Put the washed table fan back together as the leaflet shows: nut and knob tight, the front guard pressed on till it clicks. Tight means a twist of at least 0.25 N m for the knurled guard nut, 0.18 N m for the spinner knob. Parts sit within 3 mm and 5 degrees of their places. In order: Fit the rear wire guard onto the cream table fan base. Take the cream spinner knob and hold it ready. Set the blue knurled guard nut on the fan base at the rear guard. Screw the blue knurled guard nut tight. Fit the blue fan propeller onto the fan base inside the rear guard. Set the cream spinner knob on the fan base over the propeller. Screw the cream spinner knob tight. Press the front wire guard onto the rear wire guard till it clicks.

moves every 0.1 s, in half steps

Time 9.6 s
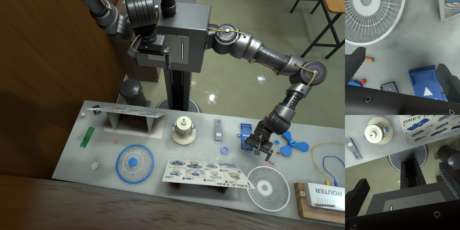C565 R474628362500600500402500521110e415554396 L605746300514593467427532561110e634649363

L480508466494526475500e469496448
L485500466494522475500e472490451
L490496468494520477500e475490459
L492494473494518480500e478490468
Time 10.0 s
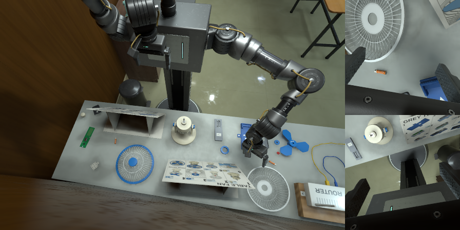C565 R474628362500600500402500521110e415554396 L603746294523589460444545569110e628648354

L497492477495516482500e480490472
L497492480495512485500e483490475
L498492484497508489500e488494483
L498494490497506494500e491494492
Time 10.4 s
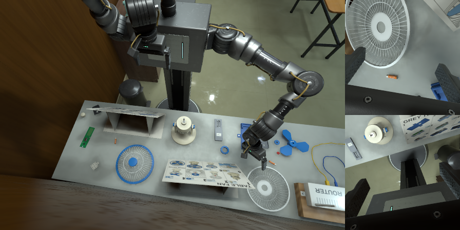C565 R474628363500600500402500521110e415554396 L602744290528585456454552572110e625646349

L501498496499502496500
hold
L500498500500500500500
hold
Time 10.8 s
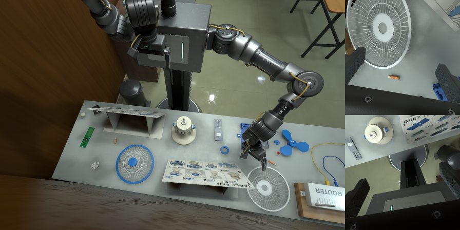C565 R475628362500600500402500521110e415554396 L602744290528585455455553572110e624646348

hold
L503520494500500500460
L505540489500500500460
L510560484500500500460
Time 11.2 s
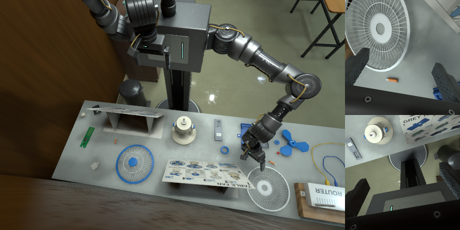C565 R474628363500600500402500521110e415554396 L603749288528585455455553572092e623648347

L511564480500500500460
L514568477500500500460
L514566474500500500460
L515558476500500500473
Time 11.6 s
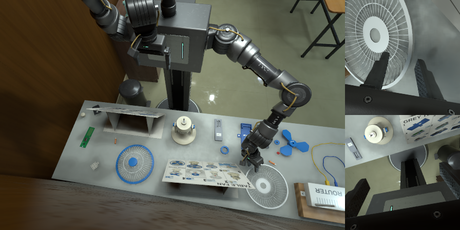C565 R475628362500600500402500521110e415554396 L606763283528585456455553572034e619655344

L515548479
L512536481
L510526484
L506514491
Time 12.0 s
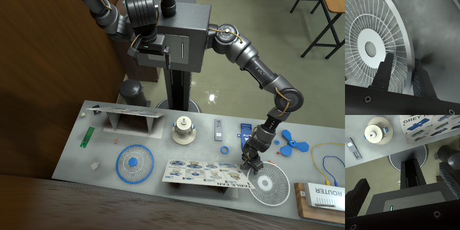C565 R475628363500600500402500520110e415554396 L608770280528585456455553572029e615660342

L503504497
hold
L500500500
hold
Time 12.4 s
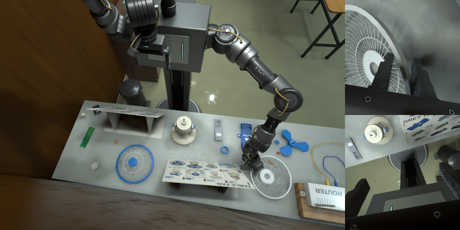C565 R474628363500600500402500521110e415554396 L608770280528585455455553572029e615661341

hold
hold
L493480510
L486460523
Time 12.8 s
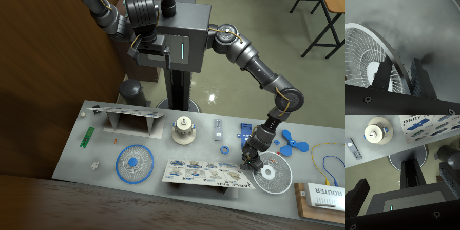C565 R475628362500600500402500521110e415554396 L607768281528585455455553572029e615660342

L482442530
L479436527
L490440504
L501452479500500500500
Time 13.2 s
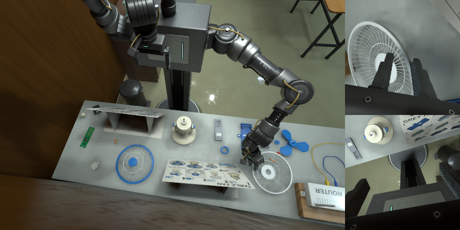C565 R474628363500600500402500521110e415554396 L605756284528585455455553572029e621654345

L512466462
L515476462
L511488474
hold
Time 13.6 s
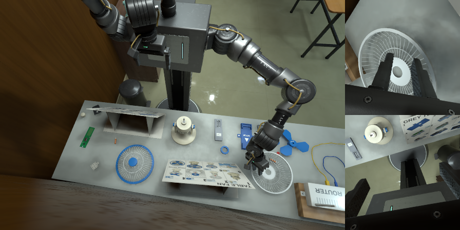C565 R475628362500600500402500521110e415554396 L607752278528585455455553572029e620652345

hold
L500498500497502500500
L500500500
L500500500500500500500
